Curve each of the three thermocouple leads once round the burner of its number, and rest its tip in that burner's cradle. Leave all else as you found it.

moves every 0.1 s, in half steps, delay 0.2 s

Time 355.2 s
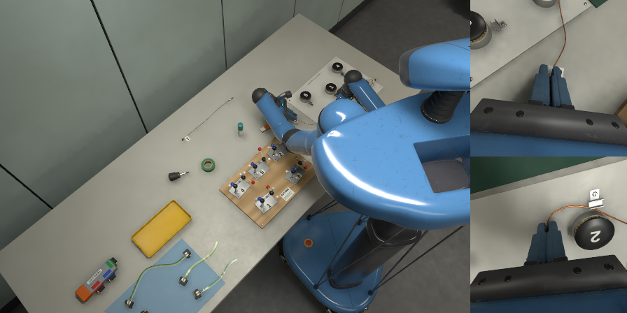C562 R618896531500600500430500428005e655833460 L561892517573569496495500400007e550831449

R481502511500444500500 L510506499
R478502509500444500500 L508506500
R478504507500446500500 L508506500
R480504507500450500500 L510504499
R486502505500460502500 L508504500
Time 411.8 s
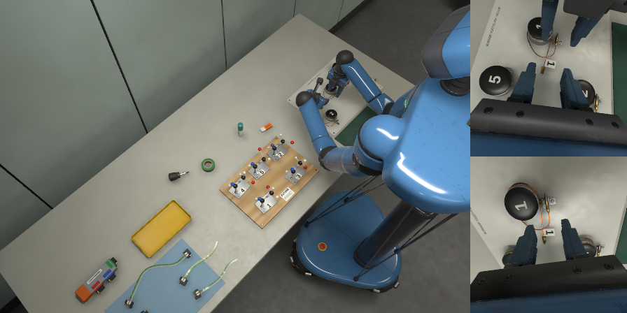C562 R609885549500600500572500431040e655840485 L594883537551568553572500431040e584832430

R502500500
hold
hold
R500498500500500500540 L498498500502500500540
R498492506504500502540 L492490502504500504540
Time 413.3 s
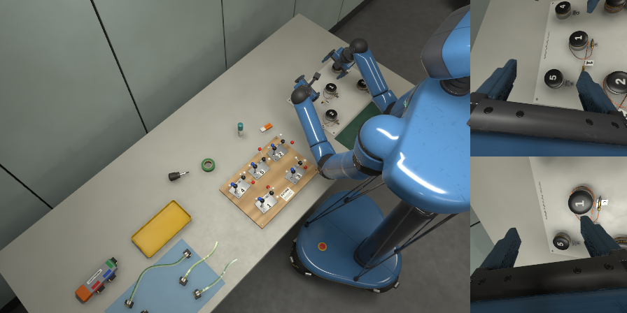C562 R603861568469590531565543437094e657840486 L575860541530560574565544438094e582836423

R495474520511500511500 L480474505511500509500
R497486510 L490488503
L498496500502500502500
hold
hold
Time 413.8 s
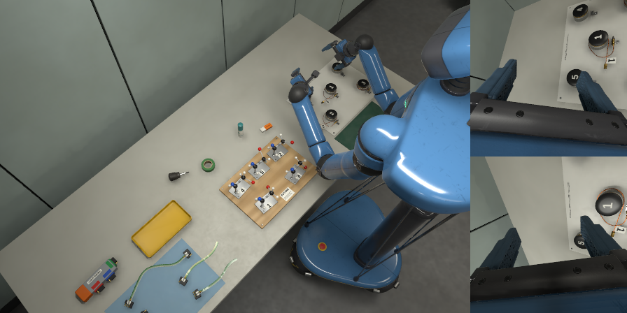C562 R602853574459582540559557443094e658840487 L568852543523555580559557443094e581836422

L500500500
hold
hold
hold
hold
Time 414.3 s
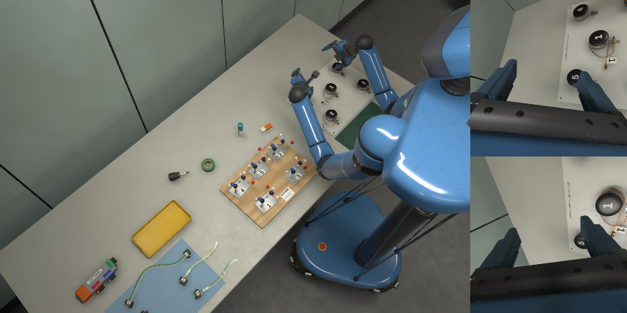C562 R602854574460582540559557443094e658840487 L568852543523555580559558444094e581836422

hold
hold
hold
hold
hold
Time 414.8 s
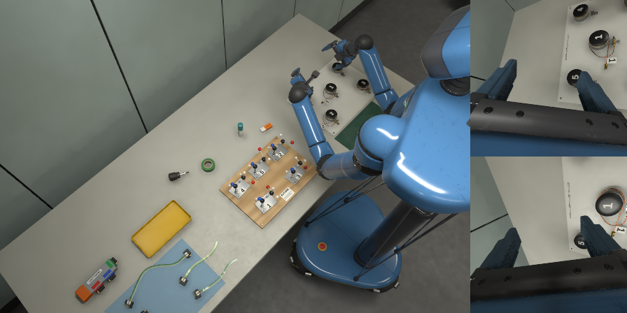C562 R602854574460582540559557443094e658840487 L568852543523555580559558444094e581836422

done
